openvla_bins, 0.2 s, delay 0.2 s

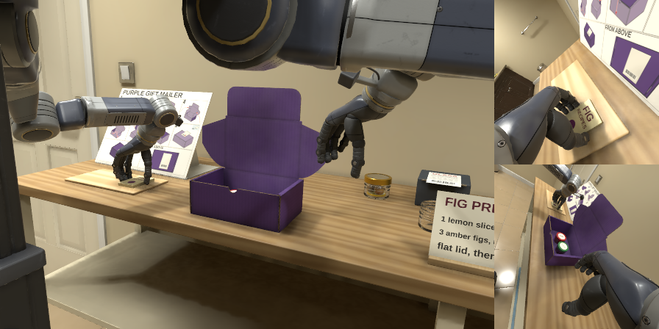R 173 -3 711, -6 95 31, -47 -30 83, 73, tips 15 3 125, 21 91 126, 4 91 125, -13 91 121, -27 92 108. L -324 40 1111, -3 97 24, 88 14 -45, 54, tips 15 -12 125, 21 -81 126, 4 -81 125, -12 -80 122, -28 -78 109. Base. Camera 329, 2 -97 -23

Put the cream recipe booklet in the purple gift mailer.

128 128 128 128 128 128 194 128 128 128 128 128 128 128 128 128 128 128 128 128 128 128 128 98 121 128 128 128 102 128 128 128 128 128 128 128 128 128 128 128 128 128 128 128 128 128 128
